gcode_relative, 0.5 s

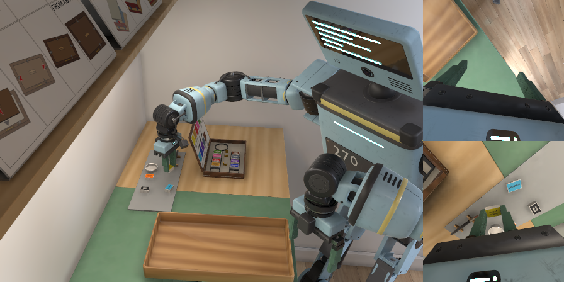R 456 -539 67, -2 -1 -100, 89 45 -2, 31. L 470 168 244, 0 0 -100, 0 100 0, 110. Base. Camera 1054 619 949, -48 -71 -51, -83 56 1

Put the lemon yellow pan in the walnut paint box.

T1 G91 G1 X-59.9 Y47.7 Z55.7 A-0.6 B-0.3 C-28.4 S0.0
